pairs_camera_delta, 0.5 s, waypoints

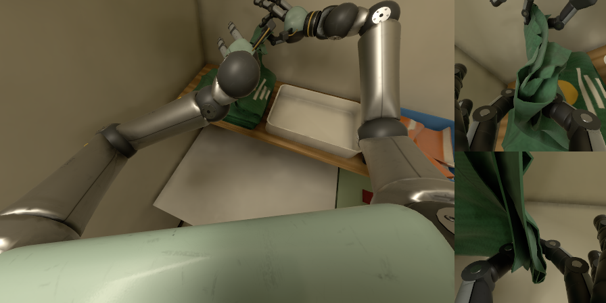R 130 -431 551, -74 -37 56, -27 -59 -76, 1, tips 0 -11 145, 23 78 145, 0 7 148, -23 78 145. L 53 -284 467, 14 -63 77, 74 58 34, 1, tips 0 12 145, 23 -78 145, 0 -7 148, -23 -78 145. Base. Head -6 59. Camera 1653, 0 -52 -86

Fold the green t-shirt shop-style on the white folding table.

R: position x=+33 y=-7 z=-39 rotation rx=+2.6 ry=-5.6 rz=+3.5 grip=-1 thumb thumb_x=+0 thumb_y=+34 thumb_z=-22 index index_x=+0 index_y=+0 index_z=+0 middle middle_x=+0 middle_y=-49 middle_z=-41 ring ring_x=+0 ring_y=+0 ring_z=+0 | L: position x=+33 y=-7 z=-40 rotation rx=+3.2 ry=+1.1 rz=+2.2 grip=-1 thumb thumb_x=+0 thumb_y=-35 thumb_z=-22 index index_x=+0 index_y=+0 index_z=+0 middle middle_x=+0 middle_y=+49 middle_z=-42 ring ring_x=+0 ring_y=-1 ring_z=+0 | base forward=+0 left=+0 turn_left=+0.0
